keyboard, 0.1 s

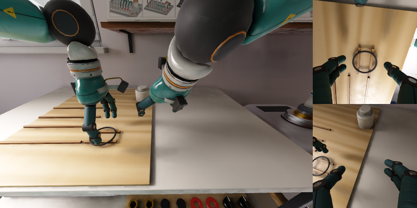R 8 173 269, -21 81 55, 93 0 36, 92, tips 0 -55 146, 12 54 147, -12 54 147. L -152 206 236, 0 100 1, 6 1 -100, 89, tips 0 54 145, 12 -52 147, -12 -52 147. Base. Head 0 30. Camera 267, 0 50 87, 100 0 0

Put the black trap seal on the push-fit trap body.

B 0 6 0.0
